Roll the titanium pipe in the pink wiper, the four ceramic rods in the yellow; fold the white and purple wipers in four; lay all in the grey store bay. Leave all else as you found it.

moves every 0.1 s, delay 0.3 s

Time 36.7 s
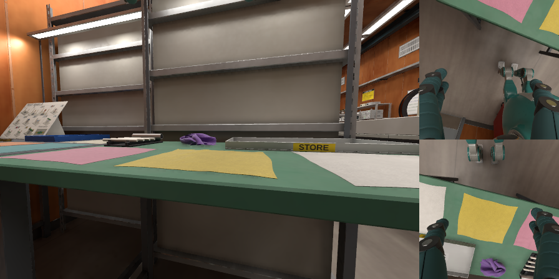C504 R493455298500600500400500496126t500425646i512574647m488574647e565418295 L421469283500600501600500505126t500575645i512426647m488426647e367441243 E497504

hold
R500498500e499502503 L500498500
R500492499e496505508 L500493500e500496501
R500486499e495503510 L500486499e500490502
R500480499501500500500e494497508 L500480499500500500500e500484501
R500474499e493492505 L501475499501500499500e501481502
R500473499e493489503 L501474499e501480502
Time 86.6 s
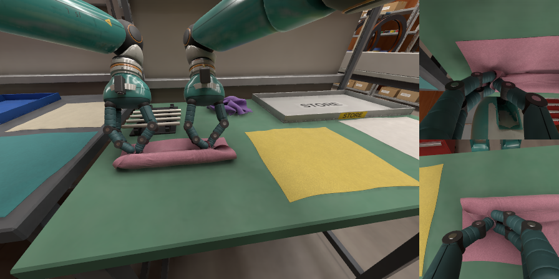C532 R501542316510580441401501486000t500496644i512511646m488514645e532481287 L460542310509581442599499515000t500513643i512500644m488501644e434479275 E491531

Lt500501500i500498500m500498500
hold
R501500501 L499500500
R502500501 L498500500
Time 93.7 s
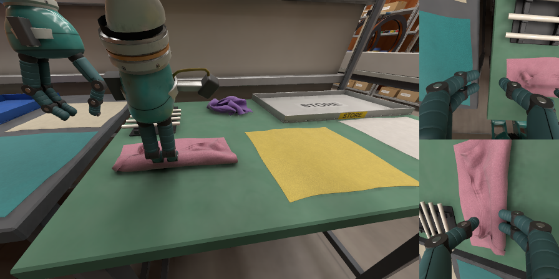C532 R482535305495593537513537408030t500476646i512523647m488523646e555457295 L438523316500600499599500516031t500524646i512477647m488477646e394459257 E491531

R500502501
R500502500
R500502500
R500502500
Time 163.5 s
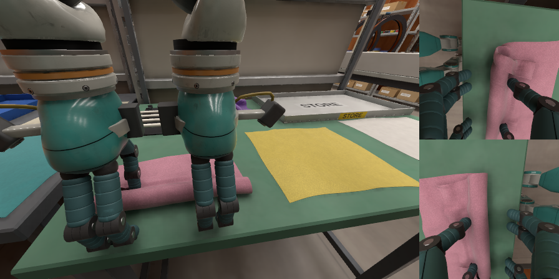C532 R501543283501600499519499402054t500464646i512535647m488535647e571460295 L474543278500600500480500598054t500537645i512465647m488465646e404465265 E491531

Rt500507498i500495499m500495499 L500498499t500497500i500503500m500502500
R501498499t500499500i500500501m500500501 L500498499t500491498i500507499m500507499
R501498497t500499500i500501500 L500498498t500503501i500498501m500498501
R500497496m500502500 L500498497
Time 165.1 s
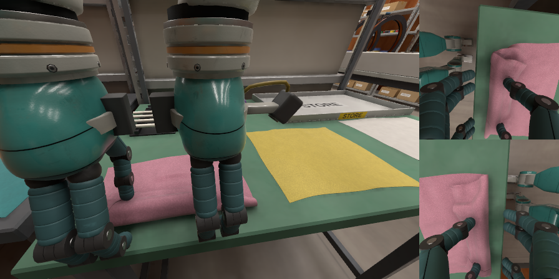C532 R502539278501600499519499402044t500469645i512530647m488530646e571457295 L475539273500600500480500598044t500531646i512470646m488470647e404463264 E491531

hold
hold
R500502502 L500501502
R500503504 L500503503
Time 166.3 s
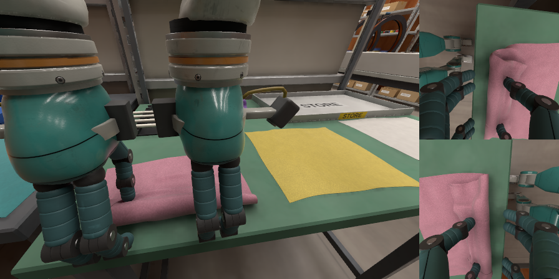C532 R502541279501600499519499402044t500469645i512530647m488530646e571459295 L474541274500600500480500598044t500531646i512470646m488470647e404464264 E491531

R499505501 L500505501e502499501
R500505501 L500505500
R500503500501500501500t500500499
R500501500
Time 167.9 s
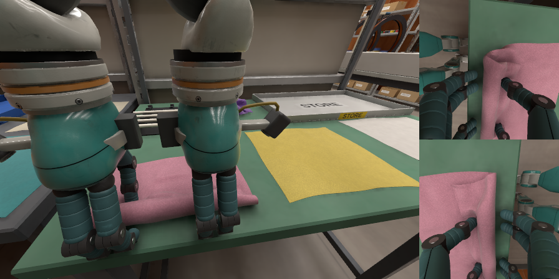C532 R501544281500600500519500402035t500473645i512525647m488526646e571461295 L474544276500600500480500598034t500526646i512474646m488476647e404465265 E491531

Rt500504500i500495500m500496500 Lt500494500i500505500m500507499
R500500501t500505500i500495500m500496500 L500500501t500494500i500506500m500503499
Ri500494499m500496500 Lt500498499i500507499
Rt500501499i500493499m500495500
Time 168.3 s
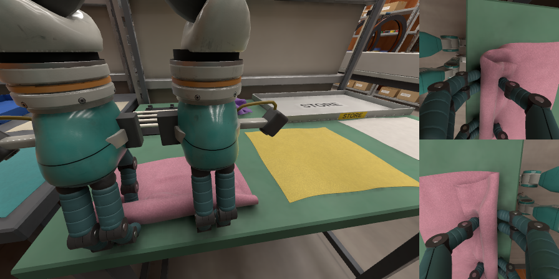C532 R501544281500600500519500402026t500477645i512520647m488521646e571461295 L474544276500600500480500598025t500522646i512479647m488480648e404465265 E491531

Rt500501499i500497499 Lt500494498i500504498m500506498
Rm500494500 Lt500489497i500506498m500508498
Rt500501499m500494499 Lt500485496i500509497m500510497
Rm500493499 Lt500485495i500510497m500511497
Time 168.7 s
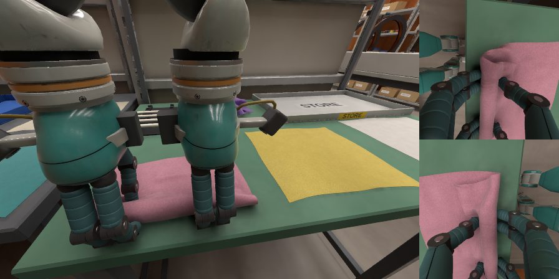C532 R501544282500600500519500402025t500477646i512519648m488519647e571461295 L474544277500600500480500598025t500522647i512481648m488480648e404465265 E491531

Rm500497499
Rt500506499i500496499m500494498
Rt500510498i500493498m500492497
Rt500512496i500492497m500490496
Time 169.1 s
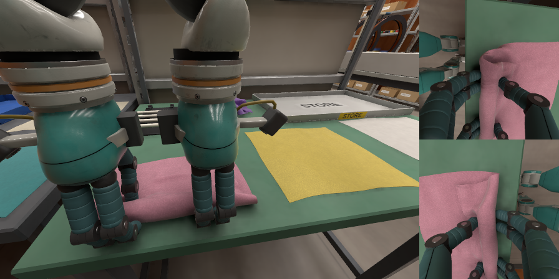C532 R501544282500600500520500402025t500475646i512517647m488517648e571461295 L474544277500600500480500598024t500522647i512480647m488481647e404465265 E491531

hold
hold
R500499501499500500500t500511497 L500499501499500500500
R500498502497500500500 L500497501498500500500
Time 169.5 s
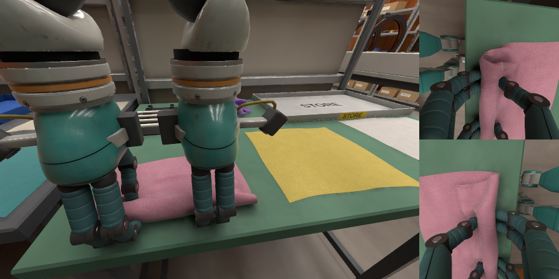C532 R501544282500600500520500402024t500476646i512517647m488517647e571461295 L474544277500600500480500598024t500522647i512480647m488481647e404465265 E491531

R500496503496500499500 L500496502496500500500
R500495503496500499500 L499496503495500499500
R499495503494500499500 L499495504493500498500
R499496504490500498500 L499495504491500498500
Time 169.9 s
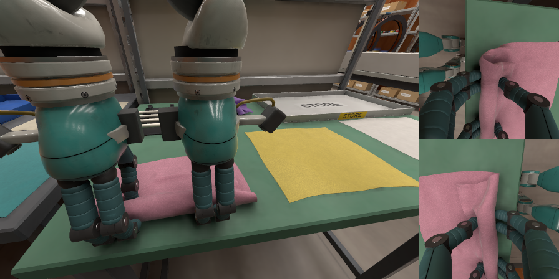C532 R501544282500600497520497402024t500476645i512517647m488517647e571461295 L474544277500600498480502598024t500522647i512480647m488481647e404465265 E491531

R499496505488500498500 L500496505489500498500
R499497505488500498500 L500497505488500497500
R499497505488500498500 L500497505488500497500
R499497504488500497500 L500497504488500497500
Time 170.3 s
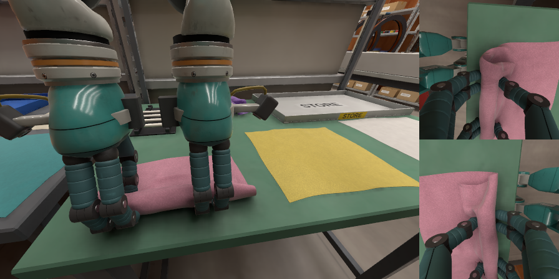C532 R501542284503599485520485403024t500476646i512517647m488517647e571462295 L473542278502599486480514597024t500522647i512480647m488481647e404465265 E491531

R499498504488500497500e491506501 L500498504488500497500
R499499505488500498500e490507501 L499499504488501497500
R499500505488500498500 L499499504488500498500
R499500504488500497500 L500499504488500498500
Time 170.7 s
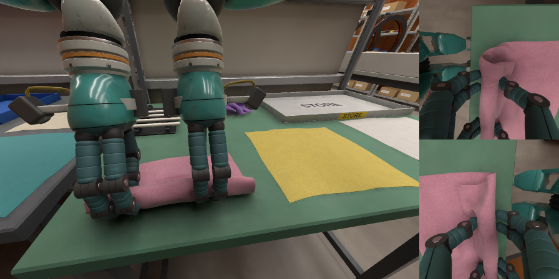C532 R501540285507594467519467408024t500476646i512517647m488517647e569465295 L473540280507594468480533592024t500522647i512481647m488481648e406468266 E491531

R499500504488500497500 L500500504488500498500
R499500504489500498500 L500500504488500497500
R499500504489500498500 L500500504488500497500
R499500504488500497500 L500500504489500497500
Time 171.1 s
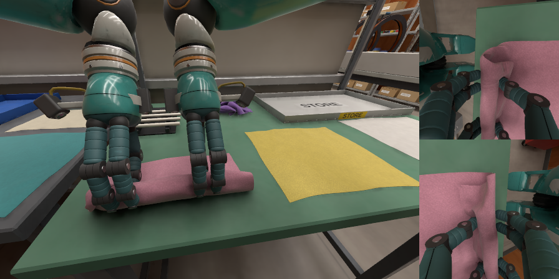C532 R500540287510586450517449415023t500476646i512517646m488517647e565469295 L473540281510587451482550585024t500522646i512481647m488481647e409472267 E491531

R499501504488501497500 L499501504489500498500
R499501504488501497500 L499501504488500498500
R500501504488500498500 L500501504488501497500
R500501504488500498500 L500500503488501497500
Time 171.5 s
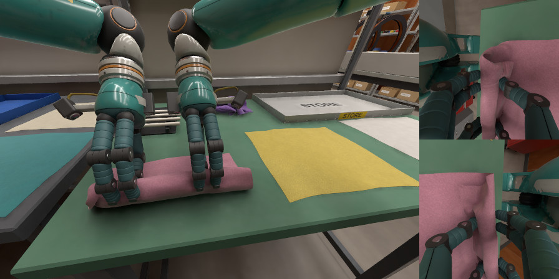C532 R500539288513576436515434426023t500476646i512516646m488517647e559475295 L472540283513576437484565575024t500522646i512481647m488481647e414476269 E491531

R499501503490500498500 L500500503490500498500
R499501502493500498500 L499501502493500499500
L500500501496500499500
L500500500
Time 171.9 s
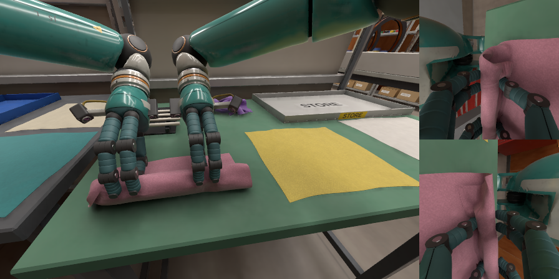C532 R500539290515562423513422439023t500476646i512516646m488517647e550481293 L472540284516563424488578562023t500522646i512481647m488482647e421482271 E491531

R500500500500500500500
hold
L500500500
L500499500
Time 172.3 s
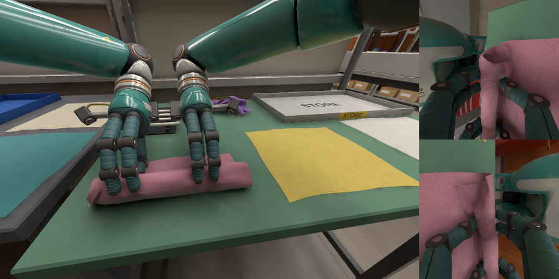C532 R500539290516559420512419443023t500476646i512516646m488517647e546484291 L472540285517559421488581557023t500522646i512481647m488482647e425484272 E491531

R500498501 L500498501e502493502
R500497503 L500497503e504491503
R499497504 L500497504e504492503
R499499504 L499498504
R499499505 L499499505
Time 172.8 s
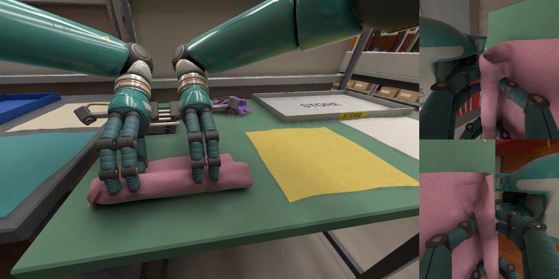C532 R500539290516558420512419443023t500476646i512516646m488517647e546484291 L472540285516559421488581557023t500521646i512481647m488482647e425483272 E491531

R499499505 L499500505
R499500505 L499500505
R499501505e488497497 L499501505
R499501506e486496496 L499501505
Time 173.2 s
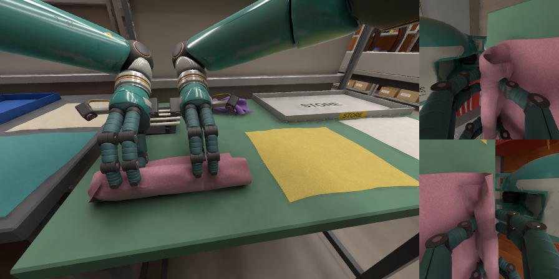C532 R499538292515558420512419443023t500476646i512516646m488517647e544483291 L472539287517559421488581557023t500521646i512481647m488482647e426481273 E491531

R499501505503500500500e497493501 L499501505503500501500
R499502504508500501500 L499502504508500502500
R499501504511500502500 L499501504511500503500
R499501503512500502500 L499501503512500503500
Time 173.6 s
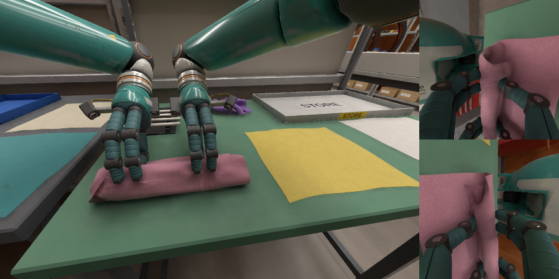C532 R499538294515558420512419443024t500476646i512516646m488517647e539483289 L471539289517559421488581558023t500521646i512481647m488482647e429481273 E491531

R500503501512500502500 L500503501512500502500
R500502501513500503500 L500502501512500502500
R500501500513500503500 L500502500512500503500
R500502499513500503500 L500502499513499503500
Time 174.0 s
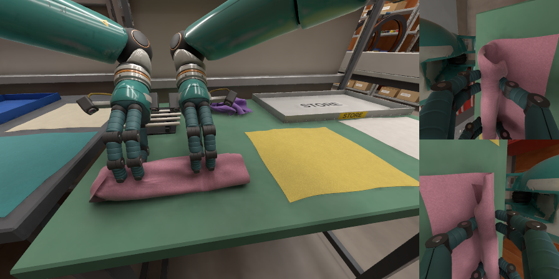C532 R498540296514569429514428432024t500476646i512516646m488517647e546477292 L471540291514570430486571569023t500521646i512481647m488482647e424477273 E491531

R500502498512500502500 L500502498513499502500
R500501499512500502500e515484502 L500501499512500502500e486494494
R500502498513500503500 L500502499512500503500
R500502498513501503500 L500502498512500503500
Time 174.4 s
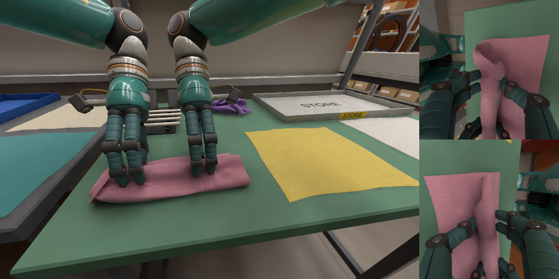C532 R498541296511582444517443420024t500476646i512517646m488517647e555471295 L471541291511582445483557581023t500521646i512481647m488481647e417471271 E491531

R501501498510501502500 L500500498510500502500
R501501498507500501500 L500500499507500501500
R500501499504500501500 L499500500504500501500
R500500500
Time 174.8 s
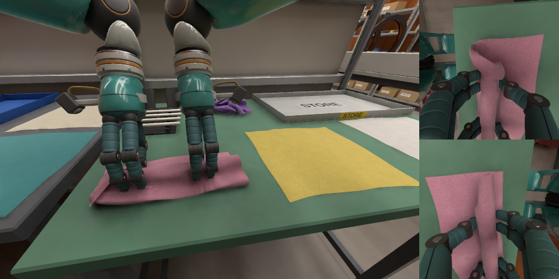C532 R498542296508592461518460410024t500476646i512517646m488517647e561465295 L471542291508592461481540590023t500521646i512481647m488481648e412468269 E491531

L500500500
hold
hold
hold
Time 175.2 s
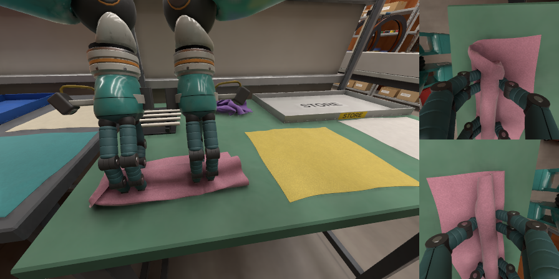C532 R498542296506594468518467407024t500476646i512517646m488517647e563463295 L471542291507594468481533592023t500521646i512481647m488481648e410466268 E491531

hold
hold
hold
hold
hold
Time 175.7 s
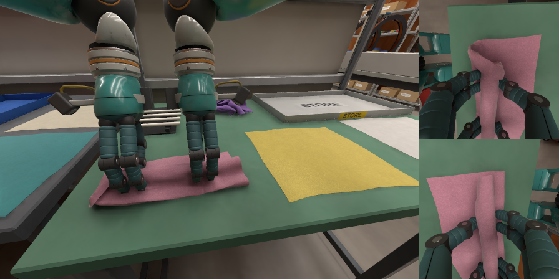C532 R498542296506594467518467408024t500476646i512517646m488517647e563463295 L471542291507594467481533592023t500521646i512481647m488481648e410466268 E491531

hold
hold
hold
hold
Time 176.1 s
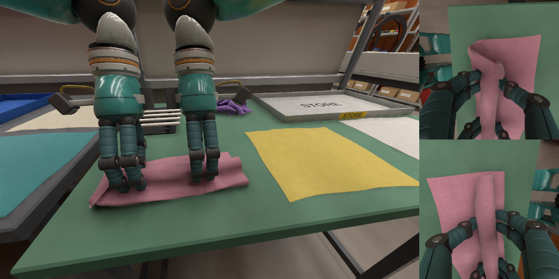C532 R498542296506594467518467408024t500476646i512517646m488517647e563463295 L471542290507594467481533592023t500521646i512481647m488481648e410466268 E491531

hold
hold
hold
Lm500511496
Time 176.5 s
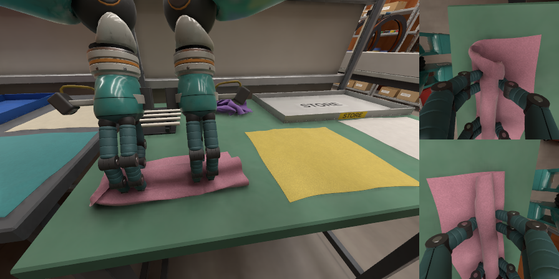C532 R498542296506594467518467408024t500476646i512517646m488517647e563463295 L471542290506594467481533592022t500521646i512482647m488481648e410466268 E491531

hold
hold
hold
hold
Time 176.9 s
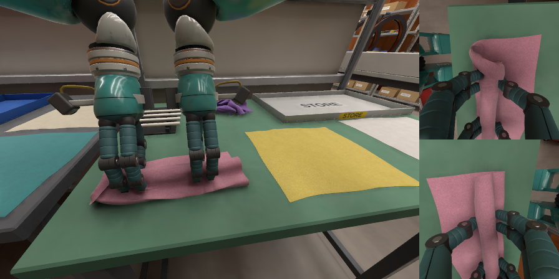C532 R498542296506594467518467408024t500476646i512517646m488517647e563463295 L471542290507594467481533592022t500520646i512482647m488480648e410466268 E491531

hold
L500500500501499500500
hold
hold
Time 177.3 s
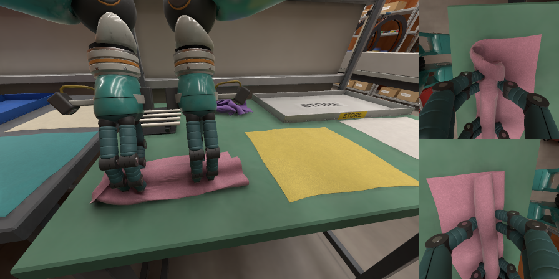C532 R498542296506594467519467408024t500476646i512517646m488517647e563463295 L471542290506594467481533592020t500519646i512485646m488480648e410466268 E491531

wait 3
R500500499 L500500499499500501500
R501499497 L501499497
R501499496499500499500 L501499496499500500500
R501499494 L501499494499499500500
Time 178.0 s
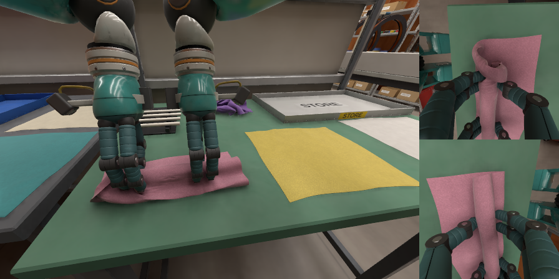C532 R498542296506594467519467408024t500476646i512517646m488517647e563463295 L471542290507595468481532593019t500519646i512487646m488479648e410466268 E491531

R501499493499500500500 L501499493499499500500
R501499493 L501499493
R501500494e501496500 L501500494
R501500494 L501501494
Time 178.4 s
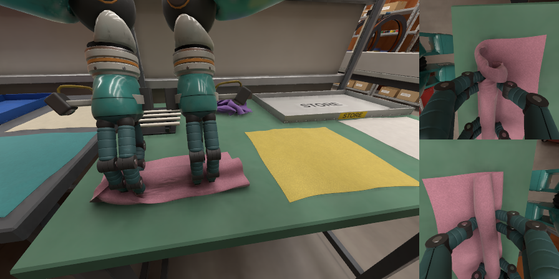C532 R499542294507594467519466408024t500476646i512516646m488517647e563463295 L471542289506594467481534592018t500519646i512488645m488479648e410466268 E491531

R501499493 L501500493
R502499493 L501500493
R502499493 L502500494
R501500494 L501500494
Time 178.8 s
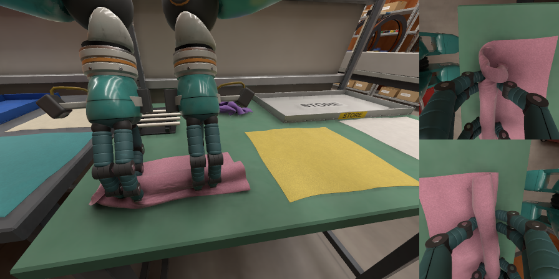C532 R499542291507594466519465408024t500476646i512516646m488517647e564462295 L472542286507594466481534592018t500518646i512488645m488479648e409466268 E491531

R501500495 L501500495
R500500497 L501500497
R500500498
L500500500
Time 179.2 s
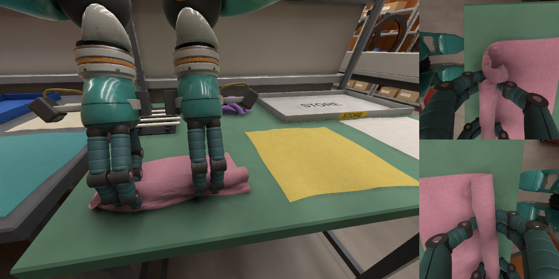C532 R500542288507594466519466408023t500476646i512516646m488517647e565462295 L473542283507594466481534592018t500518646i512488645m488479648e408466267 E491531

L500500500
hold
hold
R500500499 L500500499
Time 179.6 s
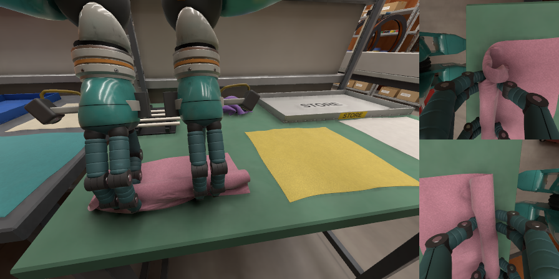C532 R500542287507594466519465408023t500476646i512516646m488517647e566462295 L473542282507594466481534592018t500518646i512488645m488479648e408466267 E491531

R500500498 L500500498
R501499496 L501500497
R501499496 L501500496
R501500496 L501500495
R501500495 L501500495
R501500496502500500500 L501501496502500501500i500502499
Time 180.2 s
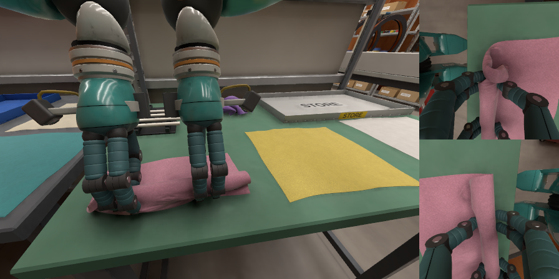C532 R500542286507594466519465408023t500476646i512516646m488517647e566461295 L473542281507594466481534592018t500518646i512488645m488479648e407465267 E491531

R500500497504500501500 L500501497504500501500
R500501498506500501500 L500502498507500501500
R500503498508500501500 L500503499508499502500
R500503499509501502500e501489499 L500503499509499503500
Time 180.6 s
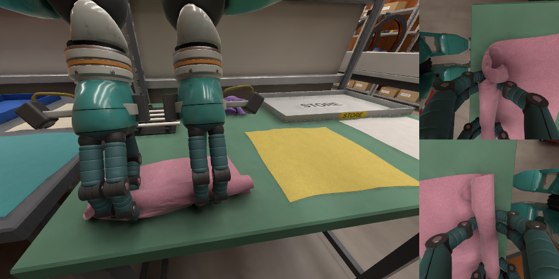C532 R501542284507594467519467408023t500476646i512516646m488517647e567461295 L473542279506594468481533592018t500518646i512488645m488479648e407465267 E491531

R500502499509501502500 L500502500509500502500
R501502499509500502500 L500501500509500502500
R500502499509500502500 L500501500509500502500
R500501500507500501500 L500501500507499501500
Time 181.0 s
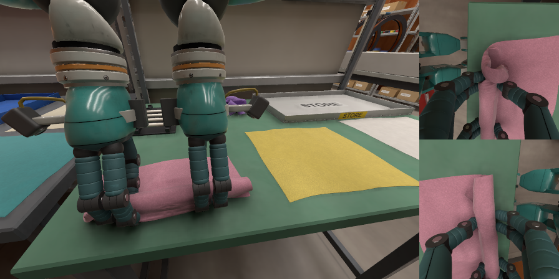C532 R501543284504598480519479404023t500476646i512516646m488517647e568457295 L473543279503598480480520596018t500518645i512488645m488478648e406463266 E491531

R500500500504500501500 L500501500505499501500
R499500500502500501500
R500500500
hold
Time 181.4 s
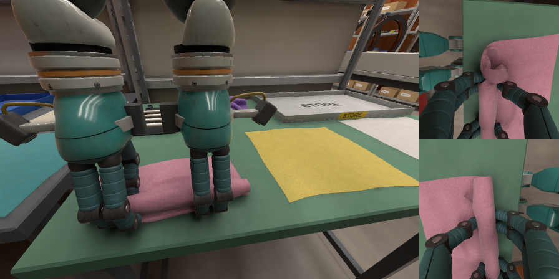C532 R501544284502600491519491402023t500476646i512516646m488517647e568455295 L473544279502600491480509597017t500518645i512489645m488478648e406461266 E491531

hold
L500499500500500500500m500513496
R500499500t500507498i500497499m500495498 Lt500495497i500497500m500509497
R500499501t500501499i500505500m500504499 L500499501t500504499i500490501m500501498
R500500502t500496500i500510501m500509500 L499500502t500510500i500485502m500496499
